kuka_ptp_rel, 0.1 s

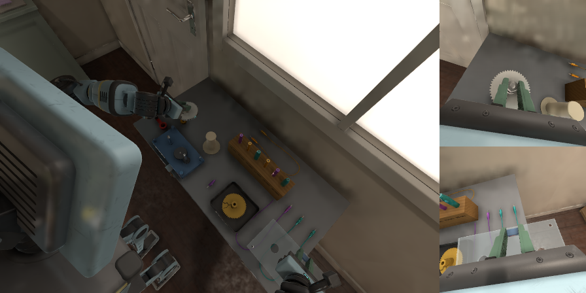R joints 118 94 -83 127 -117 60 46, 497 -456 916, 66 -6 -75, -9 -100 0, 23. L joints 112 44 -77 112 -136 81 68, 627 199 910, 70 2 -71, 2 -100 0, 19. Torso joints 326. Base. Camera 345 -248 1574, 33 29 -90, 69 -73 2

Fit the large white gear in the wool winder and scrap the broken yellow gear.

R: GRIP(0.3)
L: PTP_REL {A1 -0.25, A2 1.32, A3 0.07, A4 5.04, A5 -0.26, A6 1.82, A7 1.80}
L: GRIP(0.0)
